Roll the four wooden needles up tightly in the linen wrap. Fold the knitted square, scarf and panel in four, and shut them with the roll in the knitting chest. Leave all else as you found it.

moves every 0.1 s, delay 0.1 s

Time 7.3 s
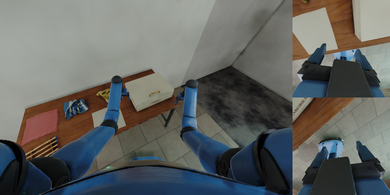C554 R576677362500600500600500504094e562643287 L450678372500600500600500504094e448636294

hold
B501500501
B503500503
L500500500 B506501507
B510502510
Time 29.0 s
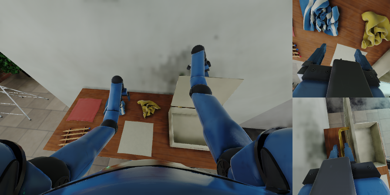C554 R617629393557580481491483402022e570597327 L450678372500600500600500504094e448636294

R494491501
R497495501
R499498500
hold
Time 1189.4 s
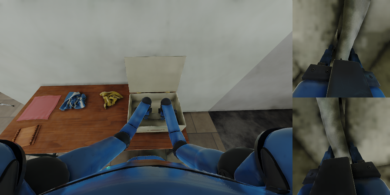C554 R537710348500600500505500600052e550651269 L501711350500600500495500400052e466643279

hold
hold
hold
hold
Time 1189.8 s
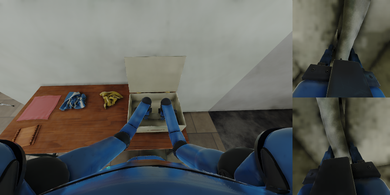C554 R537710348500600500505500600052e550651269 L501711350500600500495500400052e466643279

hold
hold
hold
hold
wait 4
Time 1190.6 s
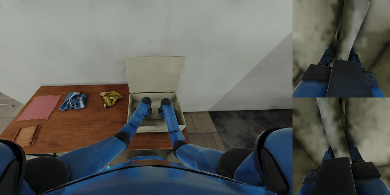C554 R537710348500600500505500600052e550651269 L501711350500600500495500400052e466643279

hold
hold
hold
hold
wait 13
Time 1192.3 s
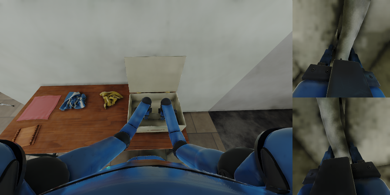C554 R537710348500600500505500600052e550651269 L501711350500600500495500400052e466643279

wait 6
R500500500500500500497 L500500499500500500495
hold
hold
hold
R500499500500500500496 L500499500500500500496
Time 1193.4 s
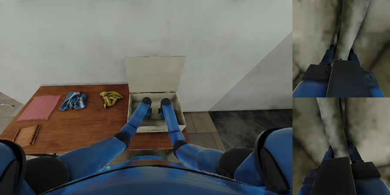C554 R537710348500600500505500600049e550651269 L501711350500600500495500400047e466643279

hold
hold
R500500500 L500500500
R500500500500500500497 L500500500500500500497
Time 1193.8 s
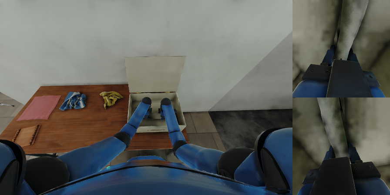C554 R537710348500600500505500600045e550651269 L501711350500600500495500400043e466643279

hold
hold
hold
R500500500500500500497 L500500500500500500497
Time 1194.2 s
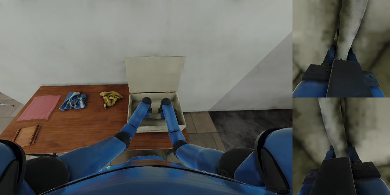C554 R537710348500600500505500600042e550651269 L501711350500600500495500400040e466643279

hold
hold
hold
R500500500500500500497 L500499500500500500497
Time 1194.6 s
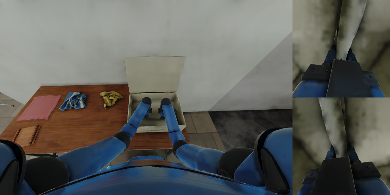C554 R537710348500600500505500600039e550651269 L501711350500600500495500400037e466643279

L500499500500500500496
L500500500
L500500500500500500503
hold
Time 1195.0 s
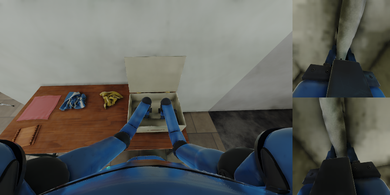C554 R537710348500600500505500600036e550651269 L501711350500600500495500400033e466643279

hold
hold
hold
hold
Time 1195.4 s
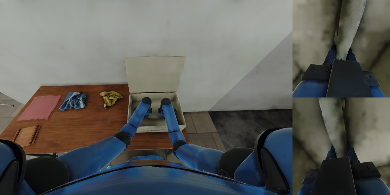C554 R537710348500600500505500600036e550651269 L501711350500600500495500400036e466643279

hold
R500499501 L500500501
R500499502500499500500 L500500502500499500500
R500500504 L500500503
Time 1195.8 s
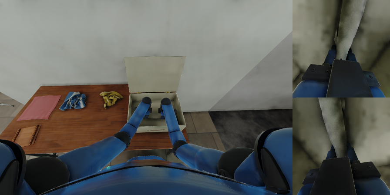C554 R537710349500600500505500600036e550651270 L501711351500600500495500400036e466642280

R500500505 L500500504
R499499507500499500500 L500499505500499500500
R499499507 L500499506
R500500507500499500500 L499500506500499500500
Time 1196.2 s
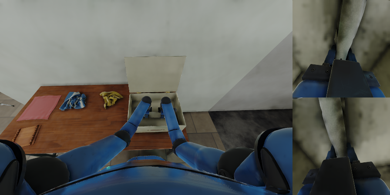C554 R537710351500600500504500600036e550650272 L501710353500600500497500400036e467642281

R500500507500499500500 L499500505
R500500507501499500500 L500499505500499500500
R500499507501499500500 L500499506
R500500507500499500500 L500500506501499500500
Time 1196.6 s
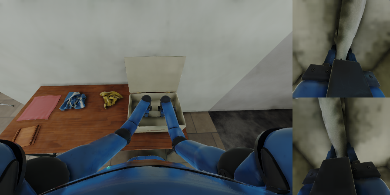C554 R537710354500600500502500600036e549649275 L501710355500600500498500400036e468640284

R500500507500499500500 L500500505501498500500
R499499507500499500500 L499500505
R499499507500498500500 L499499506500499500500
R500500507 L500499506
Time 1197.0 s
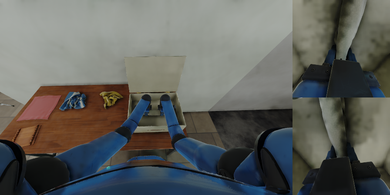C554 R537710357500600500500500600036e549647279 L501711358500600500500500400036e468638286

R500500507 L500500505500499500500
R500499508500499500500 L500500505500498500500
R500499507 L500500506
R500500507500499500500 L500499506
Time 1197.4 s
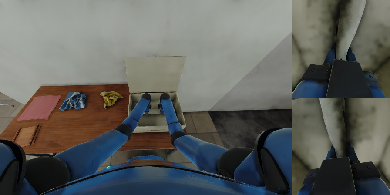C554 R537710361500600500498500600036e549646282 L501711360500600500502500400036e469636289

R499500507 L500500505500499500500
R499500506500499500500 L500500505
R500499506 L500499504500499500500
R500499505501499500500 L500499503
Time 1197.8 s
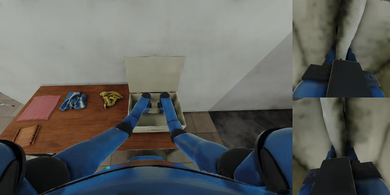C554 R537710363500600499497501600036e548644285 L501710363500600500503500400036e469635291

R500500503 L500500502
hold
hold
hold
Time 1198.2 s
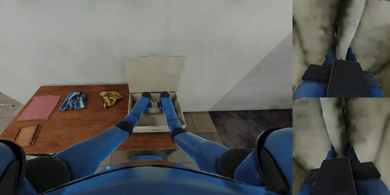C554 R537710364500600500496500600036e548644285 L501711363500600500503500400036e470634292

hold
hold
hold
R500499501 L500500501
R500499502 L500499502501500500500
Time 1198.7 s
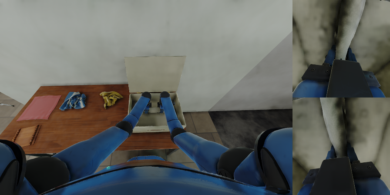C554 R537710364500600500496500600036e548644285 L501711363500600500503500400036e470634292

R500499503502500500500 L500499503502500500500
R500499504503500500500 L499499503503500500500
R500499505503500500500 L499499505503500500500
R499499506504500500500 L500499506503500500500
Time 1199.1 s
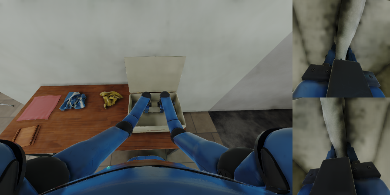C554 R537710366500600503496497600036e548644285 L500710365500600503503503400036e469634291

R499499506504500500500 L500499506504500500500
R500499506504500500500 L500499506504500500500
R500498506504500500500 L500499505504500500500
R500498506504500500500 L500499505504500500500
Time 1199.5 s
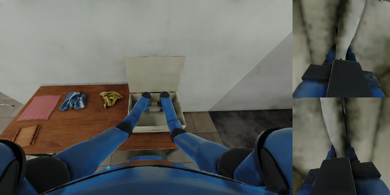C554 R536710368500600509496491600036e548645284 L500710367500600509503509400036e469635290

R500499506504500501500 L500499505504500500500
R500499506503500501500 L500498506504500500500
R500499506504500500500 L500498506504500500500
R500498506504500500500 L500499506504500500500
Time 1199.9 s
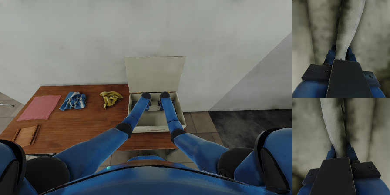C554 R536709371499599514497486599036e548645284 L500709370500599515503515401036e469636289

R500499505504500500500 L500499506504500500500
R500499506504500500500 L499499506504500500500
R499499506504500500500 L499499506504500500500
R499498506504500500500 L500499506503500500500
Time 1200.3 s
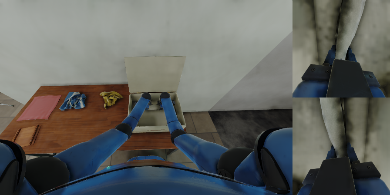C554 R536709374499598520497480598036e548645283 L500709373500598521503521402036e469636289

R500499506504500500500 L500499506503500500500
R500499506504500500500 L500498506504500500500
R500499505503500500500 L500499505504499501500
R500499506504500500500 L500499505504500501500
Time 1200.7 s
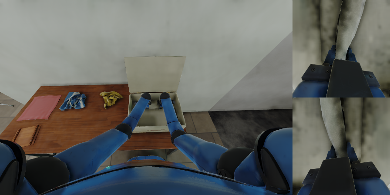C554 R536709376499597526497474597036e548645283 L500709375499597526504526403036e469636289

R500499506504500500500 L500499506504500500500
R499499505504500500500 L499499506504500500500
R499498506504500500500 L499499506504500500500
R500498506504500500500 L500499505504500500500
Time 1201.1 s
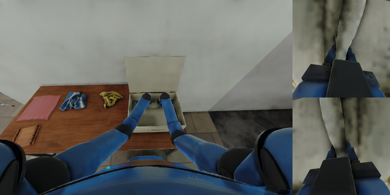C554 R536708379499595531497469595036e548646282 L500709378499595531503531405036e468637288

R500499506504500500500 L500498506504500500500
R500499506504500500500 L500498506504500500500
R500499506504500501500 L500499506504500500500
R500499506504500501500 L500499505504500500500
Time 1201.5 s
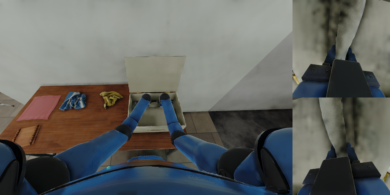C554 R536708382499593537497463593036e549646282 L500708381499593537504537407036e468637288

R500499506504500500500 L500499505504500500500
R500498506504500500500 L500499506504500500500
R500498505503500500500 L499499506503500500500
R500499505503500500500 L499498505503500500500
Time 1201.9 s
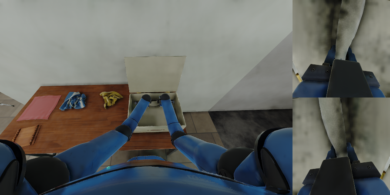C554 R536707384498591542497458591036e549646281 L500708383499591542503542409036e468637287

R500499504503500500500 L500499504503500500500
R500499503502500500500 L500499503
R499499502502500500500 L500499502501500500500
hold
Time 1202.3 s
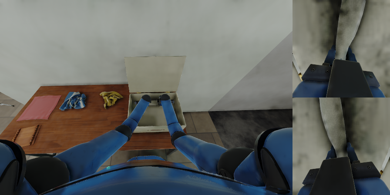C554 R536707386498589545497455589036e549646281 L500707385499589545503545411036e468637287

hold
hold
hold
hold
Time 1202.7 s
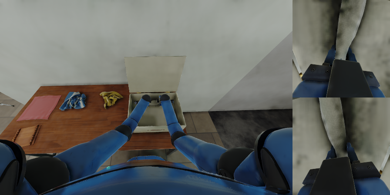C554 R536707386498589546497454589036e549646281 L500707385499589545503545411036e468637287

R500499500 L500498500
R500497501 L500497500
R500495501 L500496501
R500494501 L500494501
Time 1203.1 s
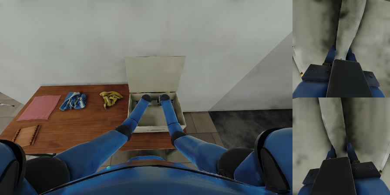C554 R536706386498589546497454589036e549646281 L500707385499589545503545411036e468637287

R500493501 L500492502
R500492501 L500493501
R500492501 L500492501
R500492501 L500492500
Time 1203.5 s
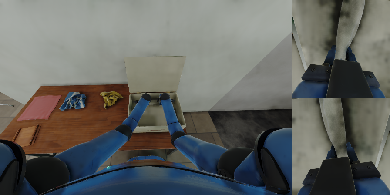C554 R536704387498589546497454589036e549646281 L500704386499589545503545411036e468637287

R500492500 L500492500
R500492500 L500493500
R500493500 L500493500
R500494500 L500494500
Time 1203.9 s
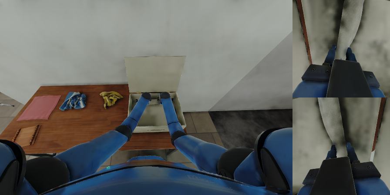C554 R536700387498589546497454589036e549646281 L500700386499589545503545411036e468638287

R500495500 L500495500
R500496500 L499496499500500500497
R500493498499500500500 L498492497
R500490496499500500497 L497488495499500500500
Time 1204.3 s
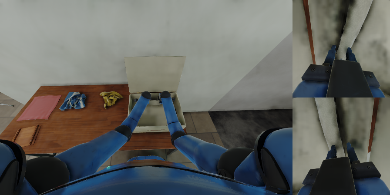C554 R536698387498589545497455589036e549646281 L499698386499589545503545411036e467638286

R500485494499500500500 L495482492
R500481492498500500500 L493476491498500500494
R500478490498500500496 L490473488497500500500
R500476489498500500494 L487472487497500500500
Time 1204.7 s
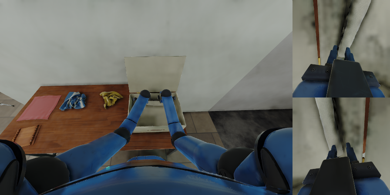C554 R536691384498590543497456590029e549647280 L497689382499590543503543410027e465641283

R499476488498500500500 L483473486
R498477487498500499500 L479476484498500501500
R497478485498500499500 L476479483
R496478484498500500500 L474482484498499500500
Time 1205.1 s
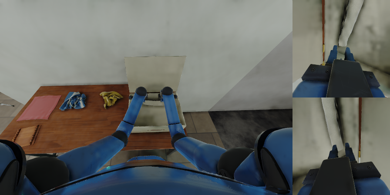C554 R535682379499591541497459591027e549647278 L490679376499591541503541409027e462643280

R494479483 L474483484
R494480482498500500500 L474482484499500500500
R495480482 L474482483
R495480483 L474483484499500500500
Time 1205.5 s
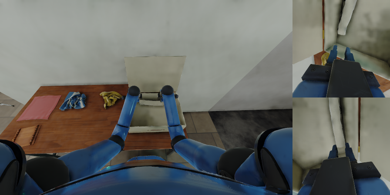C554 R533671371499592539497461592027e548648276 L478670368499592539504539408027e457647274

R494482484499499500500 L476485485
R495484486 L478486487499500501500
R497488489499500500500 L483489490
R498492492 L489492493499500500500
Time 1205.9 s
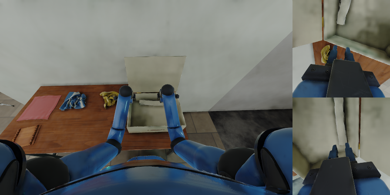C554 R531664365499592538496462592027e547649274 L469664362499592538503538408027e454648271

R499495496 L494496497
hold
L500499500
hold
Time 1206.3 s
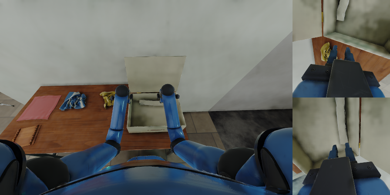C554 R531662363499593538496462592027e547649274 L465662361499593538503538407027e453648271

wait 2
B500501500
L500500500 B500504500
B500509500
B500514500
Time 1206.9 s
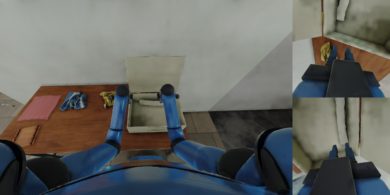C554 R530662363499593538496462592027e546649274 L465662361499593538503538407027e451648271

B500519500
B500524500
B501528500
B501532500
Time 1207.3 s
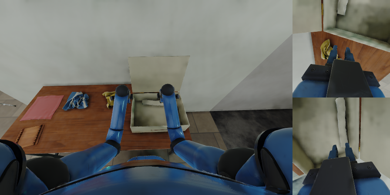C554 R530662363499593538496462592027e545649274 L465662361499593538503538407027e451648271

B500536499
R499500500 B500541499
B500544500
B501548500
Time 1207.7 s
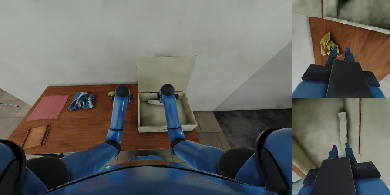C554 R530662363498593538496462592027e544649274 L465662361499593538503538407027e450648271

B501551500
B501554500
B500556500
B500559499
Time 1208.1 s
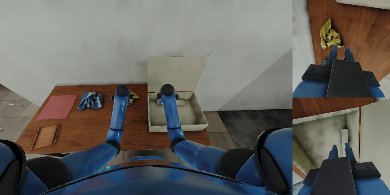C554 R530662363499593538496462592027e544649274 L465662361499593538503538407027e449648271

B500561499
B501562500
B501564500
B501565500
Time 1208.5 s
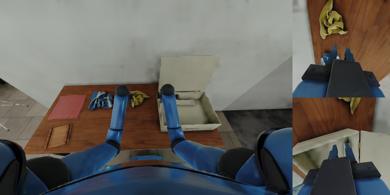C554 R530662363499593538496462592027e543649274 L465662361499593538503538407027e449648271

B500566500
B500566500
B501565499
B501565499
